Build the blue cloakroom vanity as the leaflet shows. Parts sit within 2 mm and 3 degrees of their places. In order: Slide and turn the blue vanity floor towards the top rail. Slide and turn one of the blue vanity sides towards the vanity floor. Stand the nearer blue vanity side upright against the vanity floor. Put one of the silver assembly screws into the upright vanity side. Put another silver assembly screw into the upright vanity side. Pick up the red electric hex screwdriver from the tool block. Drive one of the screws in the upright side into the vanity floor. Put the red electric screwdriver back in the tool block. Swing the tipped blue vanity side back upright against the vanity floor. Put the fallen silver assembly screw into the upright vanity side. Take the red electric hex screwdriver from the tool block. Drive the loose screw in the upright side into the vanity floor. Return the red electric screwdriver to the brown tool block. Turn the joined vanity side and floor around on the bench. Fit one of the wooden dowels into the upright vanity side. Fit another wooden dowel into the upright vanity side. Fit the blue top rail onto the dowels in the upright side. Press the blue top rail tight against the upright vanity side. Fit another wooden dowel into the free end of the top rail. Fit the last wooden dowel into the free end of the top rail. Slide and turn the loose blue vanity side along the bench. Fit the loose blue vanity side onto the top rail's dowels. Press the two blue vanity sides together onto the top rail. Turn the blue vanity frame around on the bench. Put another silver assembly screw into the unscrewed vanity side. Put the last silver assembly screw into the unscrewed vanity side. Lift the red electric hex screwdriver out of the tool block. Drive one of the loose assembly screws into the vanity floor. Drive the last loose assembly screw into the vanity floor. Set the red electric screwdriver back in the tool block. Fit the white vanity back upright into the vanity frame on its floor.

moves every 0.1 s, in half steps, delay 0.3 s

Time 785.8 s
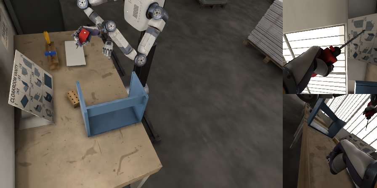C550 R479740530500588453499453412000t521544580i517546624m506544574r490540566l478539560e413674610 L448657452480538410593537495001t515464622i520442623m505453621r488447622l472409609e539703497

Lt502481494l500498499 B526554568
B526546561
B524537553
B520529542
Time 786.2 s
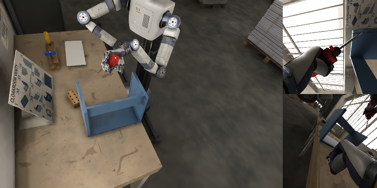C550 R508741492510589455518454413000t521544580i517546624m506544574r490540566l478539560e425674557 L494658409500539408591537516001t515464622i520442623m505453621r488447622l472409609e573703474

B516521531
B510512518
hold
hold
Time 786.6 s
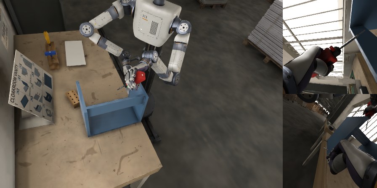C550 R525741473515589456529454416000t521544580i517546624m506544574r490540566l478539560e435674526 L523658388512539409589537528002t515465622i520442623m505453621r488447622l472410609e592703463

hold
hold
hold
hold
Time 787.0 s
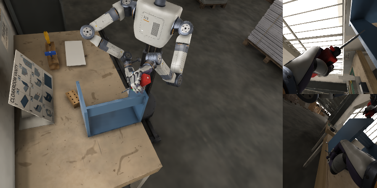C550 R526740472516588456530453417000t521544580i517546624m506544574r490540566l478539560e436674523 L524657388513538409588537529002t515465622i520442623m505453621r488447622l472410609e594703462

hold
hold
R492500498500506500500 L510496501505496504500
R484500494500514500500 L524498497510492512500
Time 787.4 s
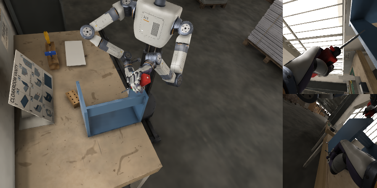C550 R527740471516588456530453417000t521544580i517546624m506544574r490540566l478539560e436674523 L525658387514538409588537529002t515465622i520442623m505453621r488447622l472410609e594703462

R473500487500524500500 L540498491516486521500
R466498484500532500500 L550496489519482526500
R459498481500536500500e506516506 L557494490522478527500e499498498
R458500482500536500500e508514502 L558496491522478527500i500513496l499497499e511492488
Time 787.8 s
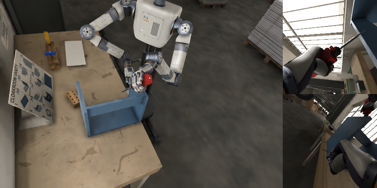C550 R523740470512588455523453415000t521544580i517546624m506544574r490540566l478539560e436676524 L529658387515545412584542535002t515465622i520442623m505453621r488447622l472409609e593703463

R458500479498536501500 L558496491522476527500e510492489
R460500478498536501500 L560498493522476527500
R460500478500536500500 L560500497522476527500l500497499
R458500479500536500500 L560502505521474525500
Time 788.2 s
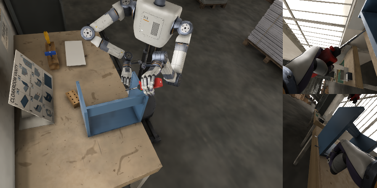C550 R515740466501588453501453412000t521544580i517546624m506544574r490540566l478539560e437679525 L541658385518560422568549553002t515465622i520442624m505453621r488447622l471408608e594703462

R458498479500536500500e514516496 L560506509519474523500e508498495
R459498481498536501500e515514493 L562506513519472523500l500497499e520494490
R468500483499530503500 L565510513518470522500
R478500488501520502500 L564512519520468520500
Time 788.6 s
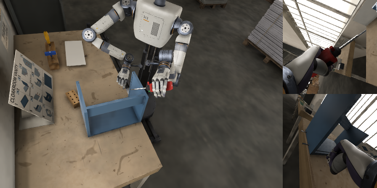C550 R506740462490588454479453414000t521544580i517546624m506544574r490540566l478539560e439683526 L553659385518573435549551571002t515465622i520442624m505453621r488447622l471405607e593703462

R490498495500510500500 L560518528518468517500
R494498499 L560522535515466516500
L561530544514466515500
L563538550513464513500
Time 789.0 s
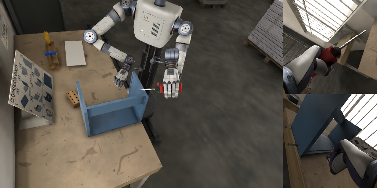C550 R500740459482588457466453418000t521544580i517546624m506544574r490540566l478539560e441684525 L566663389519584449525546585002t514464622i520441624m505453621r488447622l471404606e594703462

L560544554512464511500
L556550559511464510500
L551558562508466509500
L545568564507468507500m500502499
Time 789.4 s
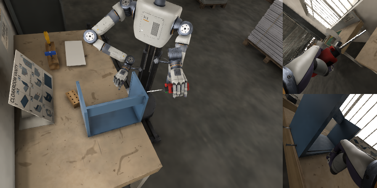C550 R500740459482588456466453419000t521544580i517546624m506544574r490540566l478539560e441685525 L579670399522590461498540592002t514464622i520441624m505453621r488447622l471404606e595708469

L542578566506470506500
L536584565503472505500e532546598
L530590562503478505500e534542609
L524596556504482507500e532536617
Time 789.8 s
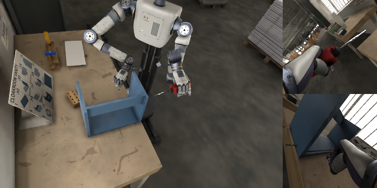C550 R500740459482588456466453419000t521544580i517546624m506544574r490540566l478539560e441685525 L588684412524593470475535590002t514464622i520441624m505454621r488447622l471404606e599717483

L516602547503488508500e538524620
L509606540501492509500e569510605
L503610534501498509500e596496584
L499612529504502510500e583490575
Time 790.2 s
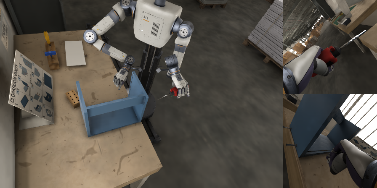C550 R500740459482588456466453419000t521544580i517546624m506544574r490540566l478539560e441685525 L594703423523594475462532587002t514464622i520441624m505454621r488447622l471403606e606724506

L495614522505504511500e554488574
L491614515505506511500t503481493m500502498l501499500e532488570
L486612509505510511500e527488554
L483612506505514511500e525490539
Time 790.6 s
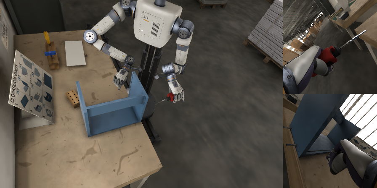C550 R501740459482588456466453419000t521544580i517546624m506544574r490540566l478539560e441685525 L594727429517596477460528587002t514464622i520441624m505454621r488447622l471403606e622722522

L482612502506516513500t503482494r500501499l500497499e522492527
L483610499506516513500t503481493i500515494m500503498r500502499l500499500e519494514
L486590500505512511500e513494506
L488566500504510507500i499514495r501505498
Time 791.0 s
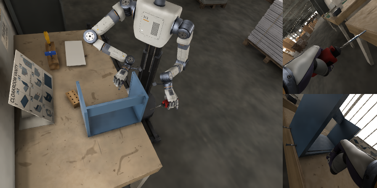C550 R500740459482588456466453419000t521544580i517546624m506544574r490540566l478539560e441685525 L590750430507597479466522591001t514464622i520441624m505455620r488447622l472402606e626720531

L493534500
Lt504480493i499512496l500499499
Li500514495l501500500
Lt503480493r500502499l500498499
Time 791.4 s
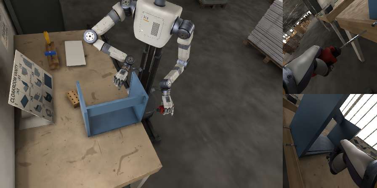C550 R500740459482588456466453419000t521544580i517546624m506544574r490540566l478539560e441685525 L588765430501598482471518594000t515464622i520443623m505455619r488450620l472402606e628720531

Ll500502501
hold
hold
L498496501
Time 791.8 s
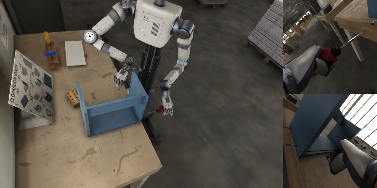C550 R500740459482588456466453419000t521544580i517546624m506543574r490540566l478539560e441685525 L588765430501598482471518594000t515465622i521443623m505456619r488450620l472402606e628720531

Li499513496l500499500
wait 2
R491500486498494504500 L492498495500498500500m500501500l500497499
R480498468498486508500 L485500491r500501500l500496498
R465496444498478511500e473458496 L481500488500496500500e484508482
